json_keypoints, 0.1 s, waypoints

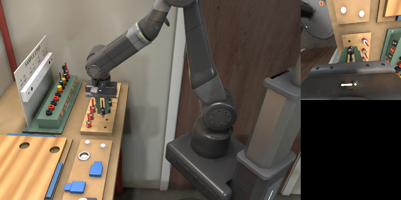R 374 283 953, 0 0 -100, 60 80 0, 19. Camera -431 684 1615, 65 -51 -56, -59 -81 5
{"arm": {"points": [373.4, 283.2, 1072.7, 362.2, 267.9, 952.6, 385.4, 298.8, 952.8]}}

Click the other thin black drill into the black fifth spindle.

{"arm": {"points": [412.2, 296.9, 1097.1, 405.9, 289.3, 977.0, 418.3, 305.6, 977.1]}}
